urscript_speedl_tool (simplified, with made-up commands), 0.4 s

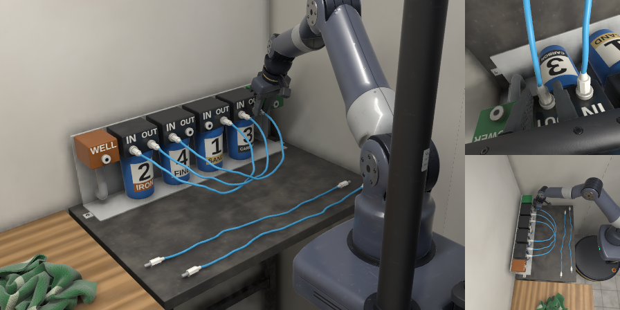R 63 584 1520, -25 91 33, -79 0 -61, 29. Base. Camera 1557, -2 43 90, 100 4 0

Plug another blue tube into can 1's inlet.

speedl(in_tool([0.043, -0.009, -0.130, 0.15, 0.00, 0.35]), a=5)
rq_move(187)
set_base([0.000, 0.000, 0.000])
